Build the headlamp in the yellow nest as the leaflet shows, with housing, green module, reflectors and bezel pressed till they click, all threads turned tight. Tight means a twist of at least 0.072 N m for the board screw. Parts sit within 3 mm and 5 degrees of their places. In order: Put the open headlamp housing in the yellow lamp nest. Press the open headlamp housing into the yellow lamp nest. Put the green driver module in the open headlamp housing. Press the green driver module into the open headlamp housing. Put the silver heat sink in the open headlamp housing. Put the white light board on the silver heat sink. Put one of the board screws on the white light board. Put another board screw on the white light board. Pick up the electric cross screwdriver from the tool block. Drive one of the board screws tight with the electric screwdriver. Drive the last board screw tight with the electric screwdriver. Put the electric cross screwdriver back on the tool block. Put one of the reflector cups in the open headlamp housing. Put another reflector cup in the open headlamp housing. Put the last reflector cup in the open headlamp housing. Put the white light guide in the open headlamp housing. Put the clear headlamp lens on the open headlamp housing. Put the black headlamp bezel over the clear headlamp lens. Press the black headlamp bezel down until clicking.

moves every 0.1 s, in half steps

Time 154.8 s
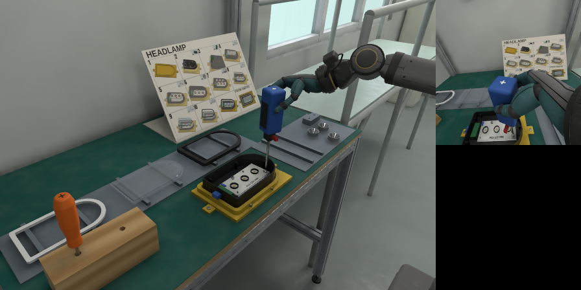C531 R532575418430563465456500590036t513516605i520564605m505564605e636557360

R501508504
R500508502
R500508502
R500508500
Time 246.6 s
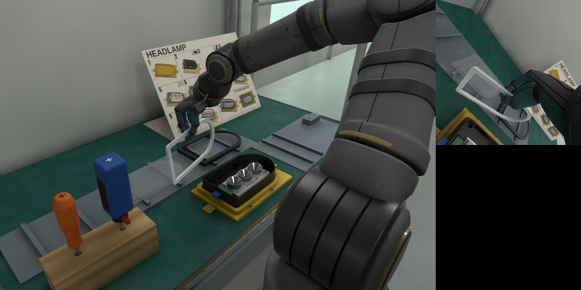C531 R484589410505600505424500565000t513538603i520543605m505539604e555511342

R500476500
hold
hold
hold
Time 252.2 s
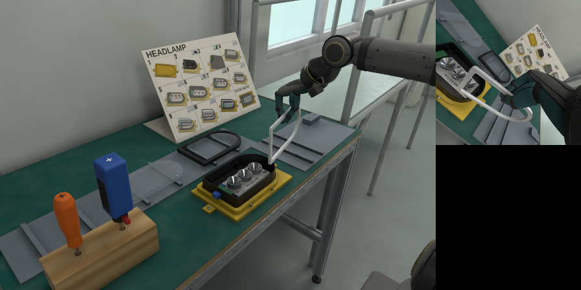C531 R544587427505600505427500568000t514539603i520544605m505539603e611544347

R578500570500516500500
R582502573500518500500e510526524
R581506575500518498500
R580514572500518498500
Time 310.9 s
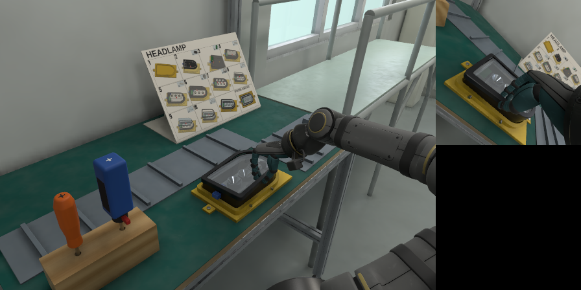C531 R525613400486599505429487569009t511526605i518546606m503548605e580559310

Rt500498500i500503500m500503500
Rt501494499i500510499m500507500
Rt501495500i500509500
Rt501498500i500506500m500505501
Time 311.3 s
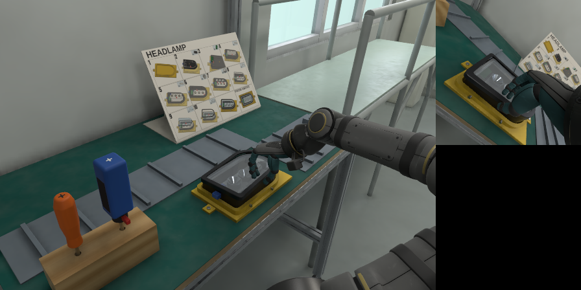C531 R525613400486599505429487569020t512521604i518554605m503554605e580559310

Rt501501500
R498498500
R498492500
R495486503
R489484512496500497500
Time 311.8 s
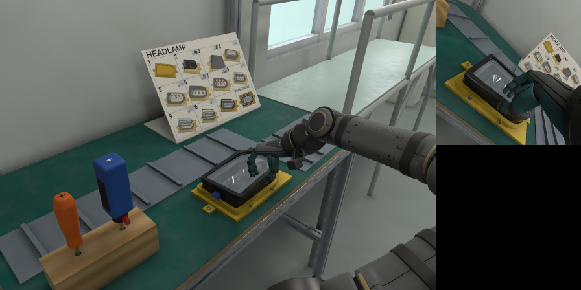C531 R525612400486599505429487569021t513522604i518556605m503556606e580559310

R480486521494500497500t500496500i500504500m500504500
R471492525491498494500t500491500i500509500m500509500
R466496528489498494500t500486501i500514500m500514500
R466500530489498494500t500483501i500517500m500517500
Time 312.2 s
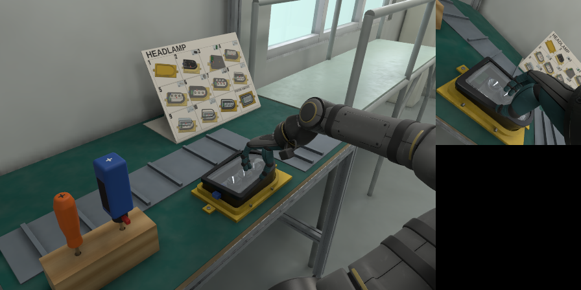C531 R522610403488599501428490569033t513517604i518562606m503562606e577557315

R466500530489498494500t500482500i500518500m500518500
R468502528491498494500t500482499i500515500m500518500
R471502525491498496500t500484497i500515497m500516498
R480506519t500489497
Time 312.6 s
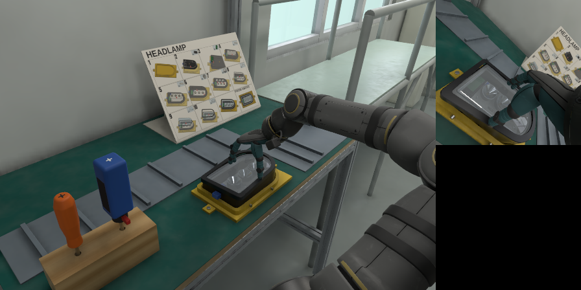C531 R517610408492599494427498568081t513493604i518586605m503587606e572555323

R488506512496500497500
R493506507
hold
hold
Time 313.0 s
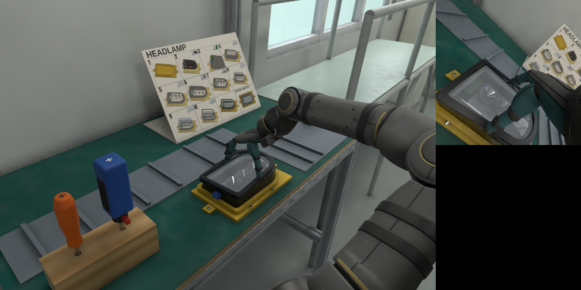C531 R515611409493599493427499568081t513487602i518588605m503592604e571555326

R500500500
hold
hold
hold
R496494501503496496500e504504501
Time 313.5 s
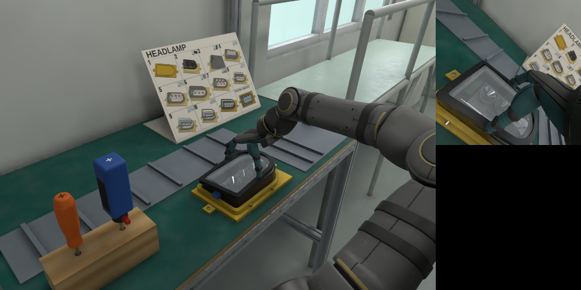C531 R515611409493599493427500568081t513487602i518588605m503592604e571555326

R494490501507492493500
R491486502510490490500
R492488500512490490500
R494494501510492492500
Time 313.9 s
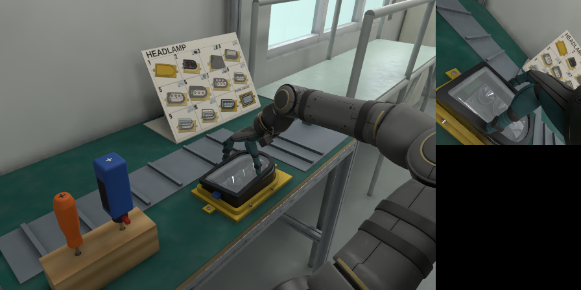C531 R514610410498600498423500564081t513487602i518588605m503592604e570555326

R496502501505494495500
R498504502503496496500
hold
hold
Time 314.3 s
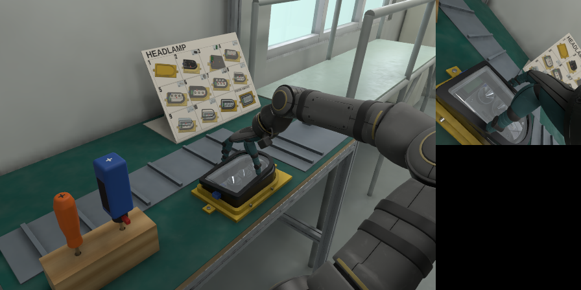C531 R514610410500600500422500563081t513487602i518588605m503592604e570554326

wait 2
R498502500
R498506500
R498510500
R500510502
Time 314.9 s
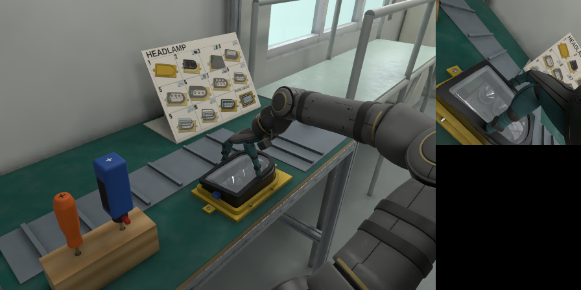C531 R514611410500600500422500563081t513487602i518588604m503592604e570554326

R500510502
R500510502
R498512500
R500500500
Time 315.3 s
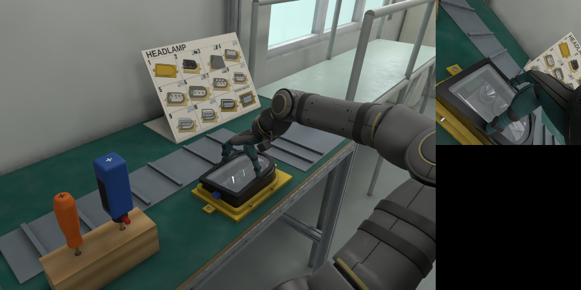C531 R514612410500600500422500563081t512486602i518589604m503592604e570555326

hold
Rt500501500
R498500502
hold
Rt500501501
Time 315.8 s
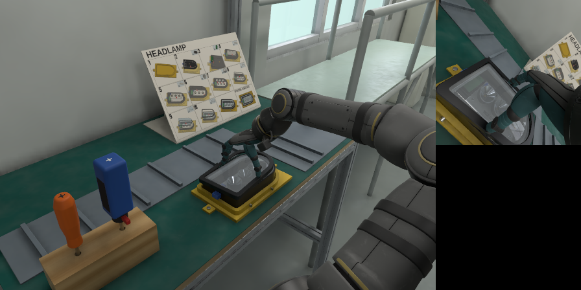C531 R514612410500600500422500563081t513487602i518589604m503592604e570555326

hold
R500500500500502500500
R500502500500504500500
R502502500500506500500
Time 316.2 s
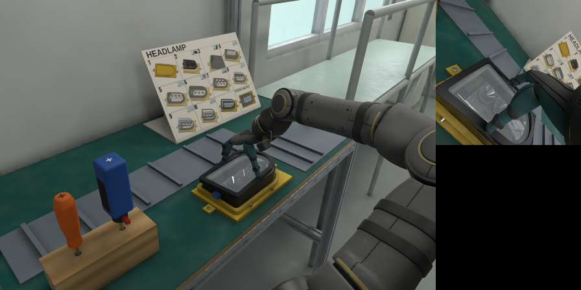C531 R514612410500600500423500564081t512487602i518589604m503592604e570554326

R502502500500506500500t501501500
R504502501500508500500
R504502501502508500500
R504500501502508500500
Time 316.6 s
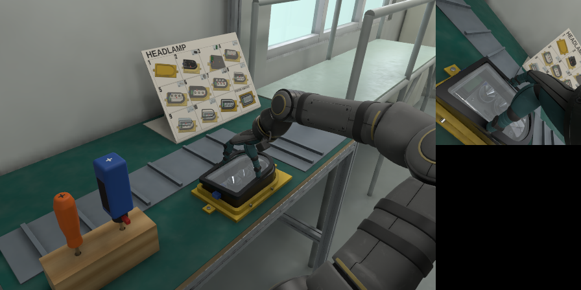C531 R515612410500600500425500566081t512488602i518589604m503592604e570553325

R504500501502508500500
R504502499500508502500
R502502498500508502500
R502502500500508500500
